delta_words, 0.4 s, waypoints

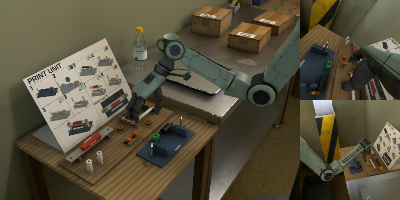R -27 768 1049, -7 100 -2, -84 -7 -54, 77, tips 19 9 149, 30 105 150, 8 105 150, -13 48 79. Base. Camera 813, -1 56 83, 100 2 0

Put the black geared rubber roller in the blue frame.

R left 12 up 1 away 22 cw 15 tipleft 3 close 32t500516500i500483500m500482500r500500500
